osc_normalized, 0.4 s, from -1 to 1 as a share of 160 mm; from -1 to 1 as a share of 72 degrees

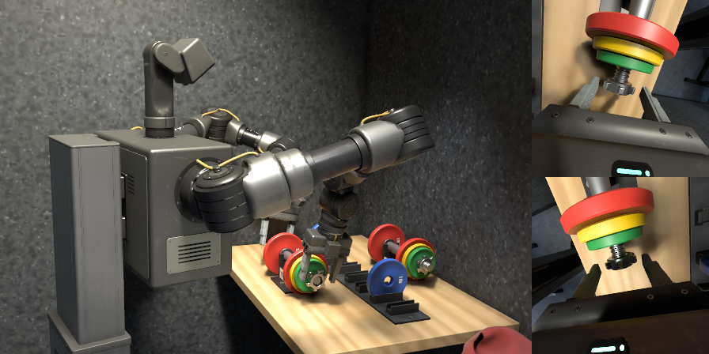R 440 -72 929, -9 22 -97, 95 -27 -15, 72. L 508 223 926, -27 -17 -95, -95 18 24, 72. Base. Camera -422 -1141 1436, 54 82 -18, 84 -54 2

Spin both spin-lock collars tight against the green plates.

[-0.022, 0.006, 0.029, -0.088, -0.053, 0.028, -0.11, 0.035, -0.008, 0.026, 0.078, -0.071, -0.037, -0.11, 0.000, 0.000, 0.000]
